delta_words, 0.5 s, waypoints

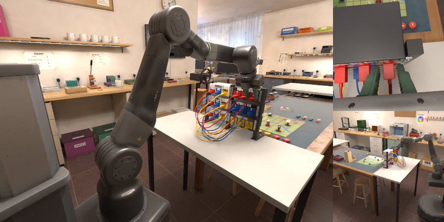R 421 174 770, 40 87 30, 60 0 -80, 31. Base. Camera 399, 0 30 95, 100 0 0

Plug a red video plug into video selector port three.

R left 14 up 16 near 11 tipaway 0 B500500500
